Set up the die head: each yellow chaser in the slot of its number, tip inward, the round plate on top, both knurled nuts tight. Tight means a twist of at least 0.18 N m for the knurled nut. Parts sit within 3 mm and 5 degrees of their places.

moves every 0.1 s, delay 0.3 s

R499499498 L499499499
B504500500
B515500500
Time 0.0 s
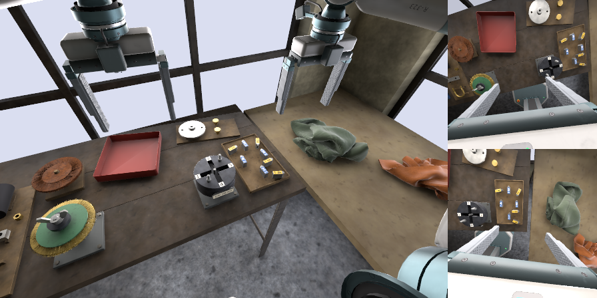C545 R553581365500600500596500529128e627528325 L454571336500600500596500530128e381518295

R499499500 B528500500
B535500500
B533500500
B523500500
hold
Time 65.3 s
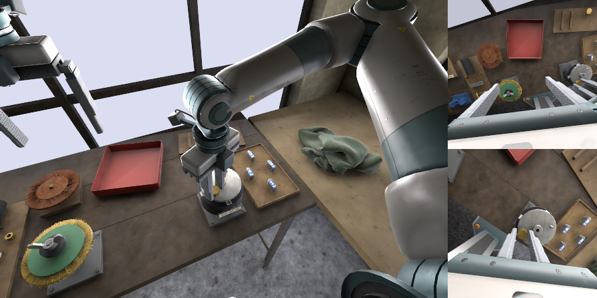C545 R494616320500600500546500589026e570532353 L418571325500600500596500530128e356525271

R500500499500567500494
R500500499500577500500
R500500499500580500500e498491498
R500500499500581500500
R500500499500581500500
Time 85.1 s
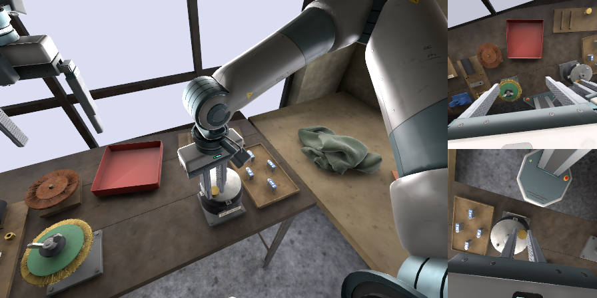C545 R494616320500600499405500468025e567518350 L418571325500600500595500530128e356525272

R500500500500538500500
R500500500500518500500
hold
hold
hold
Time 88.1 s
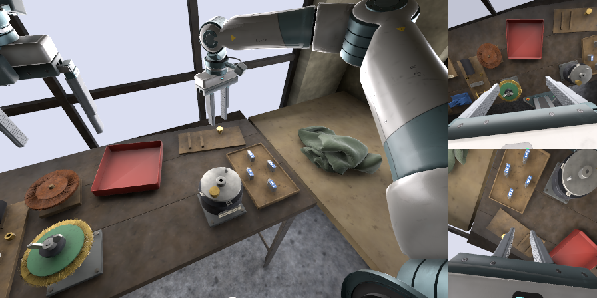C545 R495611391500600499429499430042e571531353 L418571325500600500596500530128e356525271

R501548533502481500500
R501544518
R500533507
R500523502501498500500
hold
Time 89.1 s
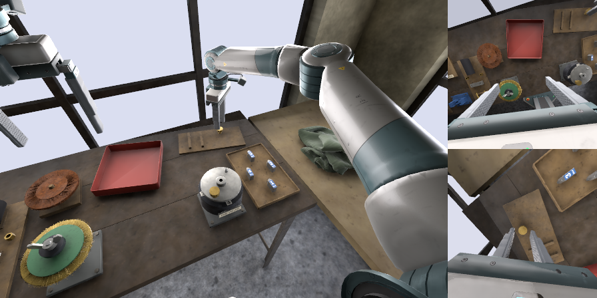C545 R495636414500600500464500407042e556552357 L418571324500600500596500530128e356525271

R501512498
R501517499
R501517499
R501514499
R501509499
hold
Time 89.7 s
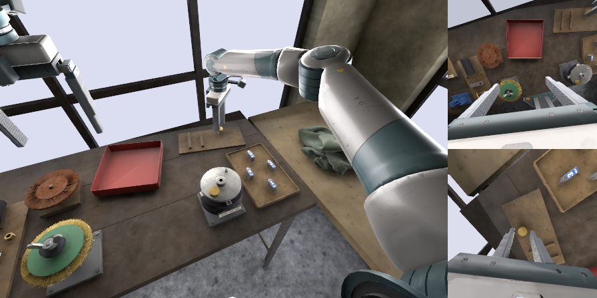C545 R495639414500600500465500406042e556554357 L418571324500600500595500530128e356525271

hold
hold
R500500499500500500460
R500499499500500500460
R500499499500500500463
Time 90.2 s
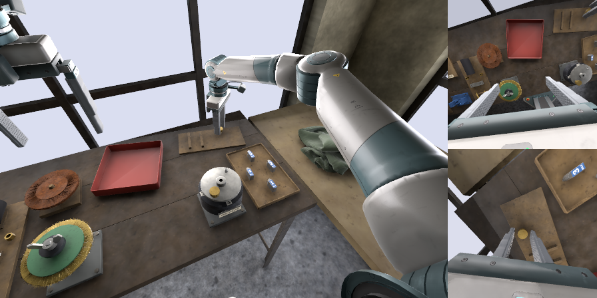C545 R495643414501600500465500406042e555556357 L418571324500600500596500530128e356525271

R501499499
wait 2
R501493496501497501500
R501486493500493501500
R502469484500480500500
R503454473500467500500e520470499
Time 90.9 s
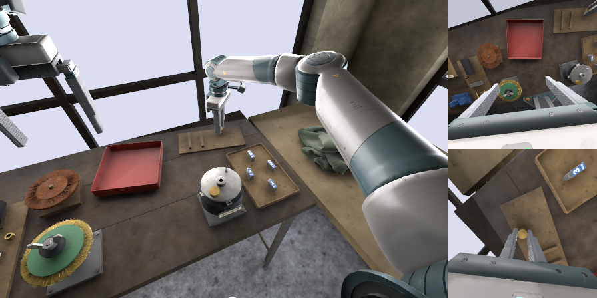C545 R495643414501600500465500406025e555556357 L418571324500600500596500530128e356525271

R504442462500452500500e530462496
R505436453500441500500
R505435448499434500500
R505438446499431499500
R505450445499429499500
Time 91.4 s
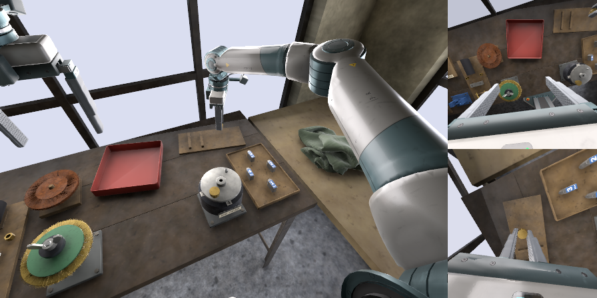C545 R496632408500600501493501400025e563548356 L418571324500600500596500530128e356525271

R505465445499429499500e524484493
R506480445499429499500e523492494
R506490445499429500500e520496495
R506496445499429500500
R505498445499428500500
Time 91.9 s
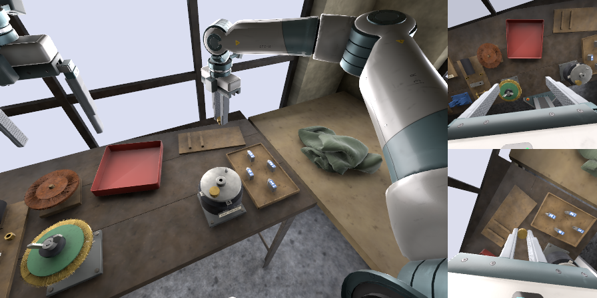C545 R497610386500600501579501439025e577535353 L418571325500600500595500530128e356525271

R505499444499428499500
R505499444499429499500
R505499445499429499500e508504499
R505499445499430500500e506503499
R505499447500431500500e504502499
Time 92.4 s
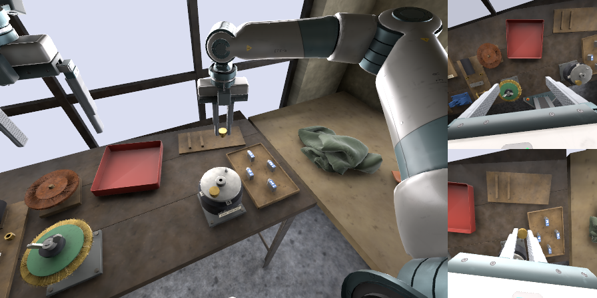C545 R499609368500600501598500519025e583536351 L418571325500600500596500530128e356525271

R505499450500435500500e502504500
R504500459500446500500e500502500
R503501469499459500500e499504501
R502504480499475500500
R501507489
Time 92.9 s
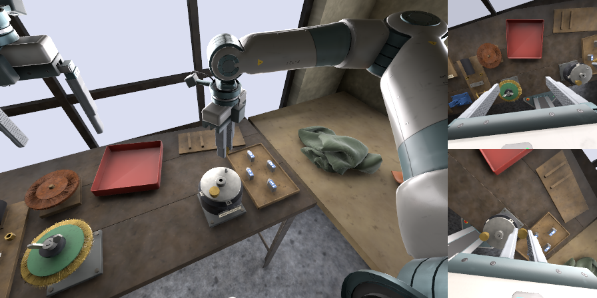C545 R501609346500600501537499593025e586537351 L418571325500600500596500530128e356525271

R501508495
R501507497500498500500
hold
hold
hold
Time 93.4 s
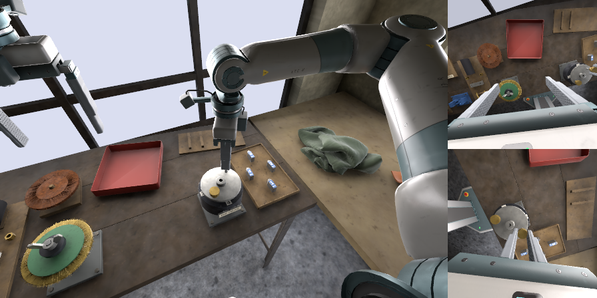C545 R501611340500600500509500600025e586538351 L418571325500600500596500530128e356525271

hold
R501500500
R501502500
R502504500
R502506500
R501506499
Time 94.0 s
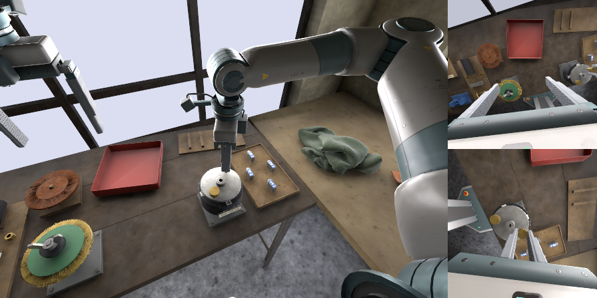C545 R502612340500600500508500600025e586539351 L418571325500600500596500530128e356525271

R501506499
R500505499500506500500
R500505499500520500500
R500505499500538500500e498499500
R501503500500555500500
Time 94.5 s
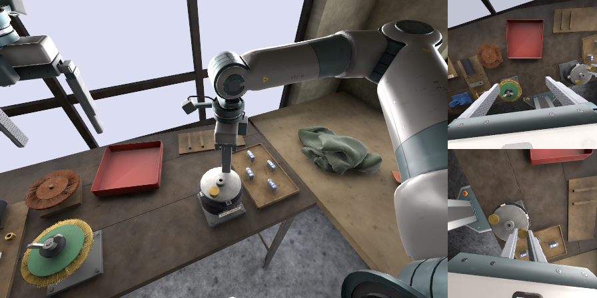C545 R502614340500600500508500600025e586541352 L418571325500600500595500530128e356525271

R501499499500567500500
R502498500500575500500e499493499
R502498500500578500500
R502498500500579500500
R502498500500580500500e498493499
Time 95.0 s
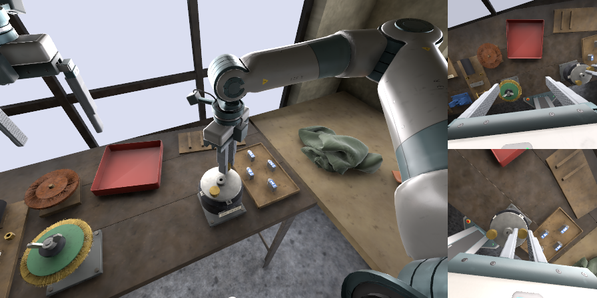C545 R502615340500600500569500572026e586539352 L418571325500600500595500530128e356524271

R502498500500580500500
R502498500500580500500
R502498501500580500500e499493499
R502498500500580500500
R503498500500580500500
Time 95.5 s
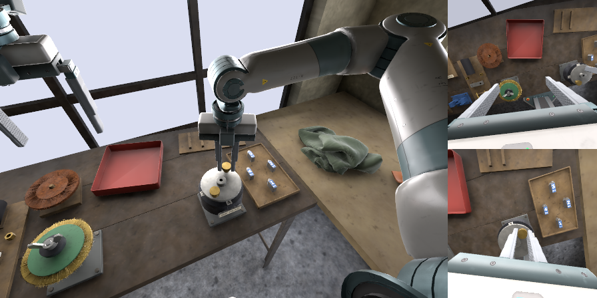C545 R502615340500600500597500477026e585537351 L418571325500600500596500530128e356525271

R503498500500580500500e499493499
R503498500500580500500
R503498500500580500500e499490498
R503498500500580499500
R503498500500580500500
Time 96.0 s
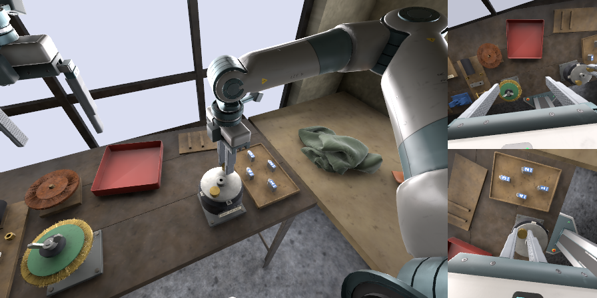C545 R502616340500600500529500404026e585535351 L418571325500600500596500530128e356525271

R503498500500579500500e498490498
R503498499499579500500
R503498499499580500500
R503498499499580500500e498491498
R503498499499580500500
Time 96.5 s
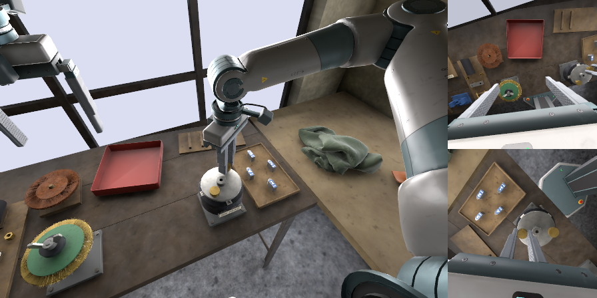C545 R502615340500600500432500427026e585531350 L418571325500600500595500530128e356525271

R503498499499580500500
R503498499500580500500e498490498
R502498499500580500500
R502498499500579500500
R502498499500571500500e497491498
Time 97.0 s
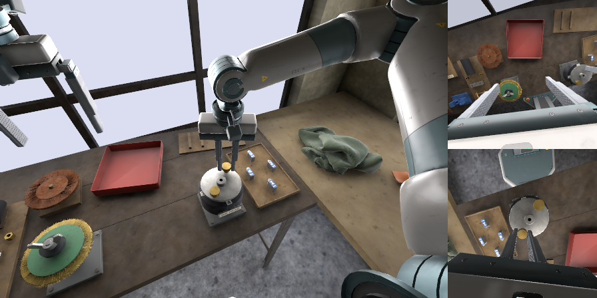C545 R502616340500600500401500512026e584528350 L418571325500600500596500530128e356525271

R502498499500550500500
hold
hold
hold
hold
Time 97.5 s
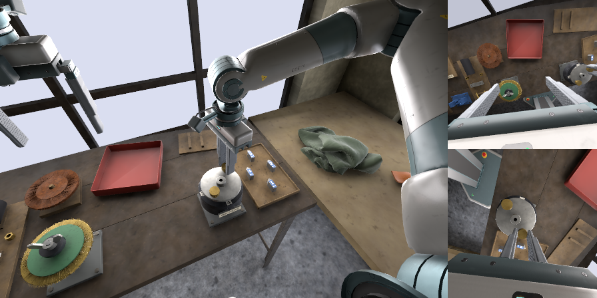C545 R502616340500600500448500585026e583525349 L418571325500600500595500530128e356525271

hold
R502498499500476500510
R502498499500452500506
R501498499500432500500e501508502
R501499500500424500500
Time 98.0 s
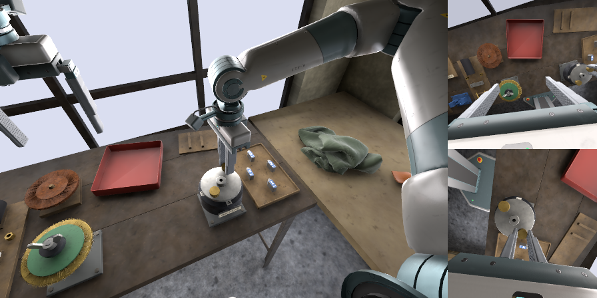C545 R502616340500600500453500588026e583525349 L418571325500600500595500530128e356525271

R500500499500421500500
R500499499500420500500e501511503
R500499499500419500500
R500499499500419500500e501510503
R500499499500419500500
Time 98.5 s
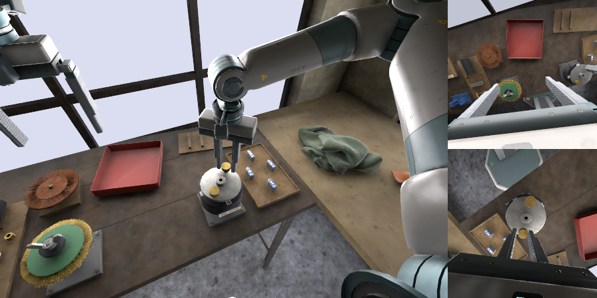C545 R502615340500600500402500520032e584527349 L418571325500600500596500530128e356525271

R501499499500419500500e501508502
R500499499500419501500
R501500499500419501500
R501500499500419500500e501510502
R501499499500419500500
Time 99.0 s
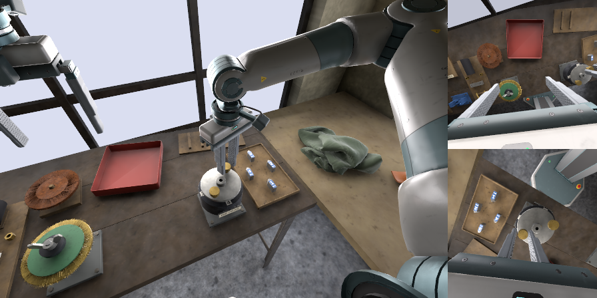C545 R502615340501600500435500424032e584531350 L418571325500600500596500530128e356525271

R500499499500419500500e499505501
R500499499500419500500
R500499499500419500500
R501499499500418500500e501507501
R501499499500418500500
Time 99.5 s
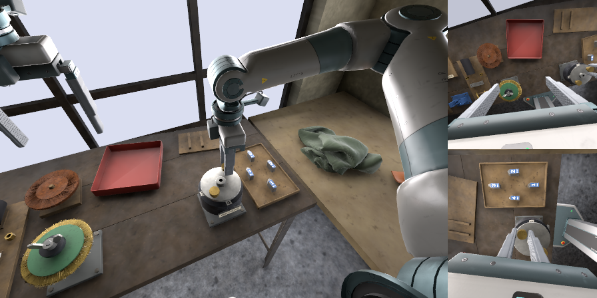C545 R502616340500600500536500407032e585534351 L418571325500600500595500530128e356525271

R501500499500419500500
R500499499500419500500e500509502
R500499499500419500500
R500499500500419500500e500505501
R500500500500419500500
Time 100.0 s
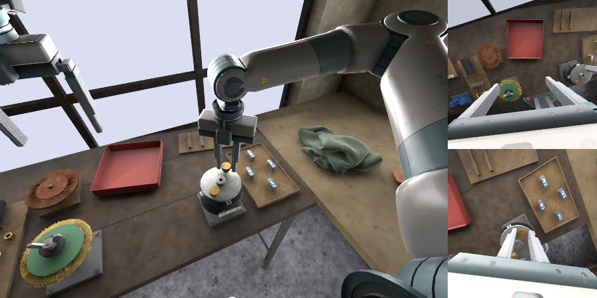C545 R502615340500600500600500497032e585537351 L418571325500600500596500530128e356524271

R500500499500422500489
R501499499500457500500
R502499500501504500500e500500500
R502499500500545500500e500494499
R502499500500568500494
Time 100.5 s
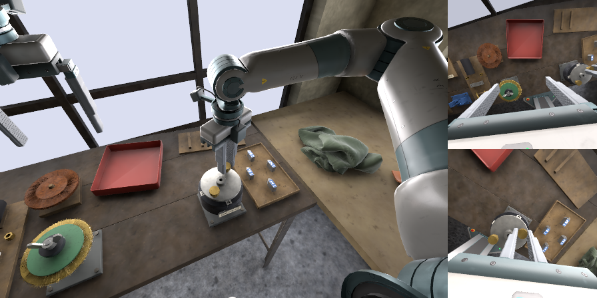C545 R502615340500600500561500579026e586539352 L418571325500600500595500530128e356524271

R502499500500577499500
R502499500500581499500
R502499500500582499500e498494500
R502499500500582500500
R502499500500582499500e498490499
